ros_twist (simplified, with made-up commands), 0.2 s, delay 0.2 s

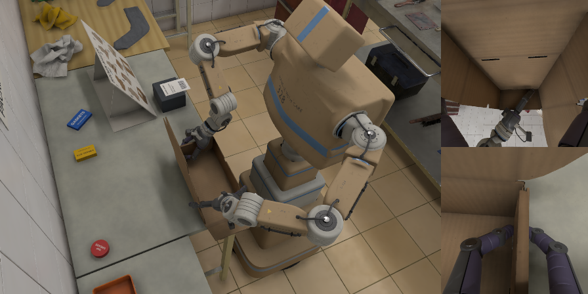R 467 -114 16, 64 -2 -77, 0 -100 3, 4, tips 0 -7 143, 0 13 146. L 425 116 52, -7 -68 -73, 100 -8 -2, 126, tips 0 100 127, 0 -102 129. Base. Camera 728 680 1189, -28 -53 -80, -91 42 5

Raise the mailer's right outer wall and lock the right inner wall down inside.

right_twist: {linear: {x: 0.019, y: 0.003, z: 0.003}, angular: {x: 0.00, y: 0.00, z: 0.00}}
right_gripper: {position: 0.000}
right_thumb: {thumb_x: 0.000, thumb_y: 0.000, thumb_z: 0.000}
right_index: {index_x: 0.000, index_y: 0.000, index_z: 0.000}
left_twist: {linear: {x: 0.018, y: 0.034, z: -0.006}, angular: {x: 0.05, y: -0.04, z: 0.05}}
left_gripper: {position: 0.126}
left_thumb: {thumb_x: 0.000, thumb_y: 0.000, thumb_z: 0.000}
left_index: {index_x: 0.000, index_y: 0.000, index_z: 0.000}
cmd_vel: {linear: {x: 0.000, y: 0.000}, angular: {z: 0.00}}
